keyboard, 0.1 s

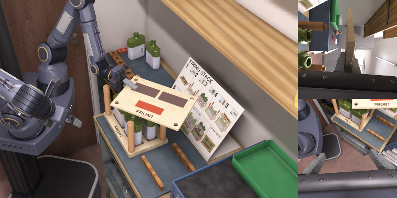R -275 861 847, 21 84 50, 93 0 -38, 110. L -47 1000 1164, 73 0 -69, -2 -100 -2, 10. Base. Camera 1300, 1 67 74, 100 -1 0

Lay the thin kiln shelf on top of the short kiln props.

L> a3 w12 e3 x10
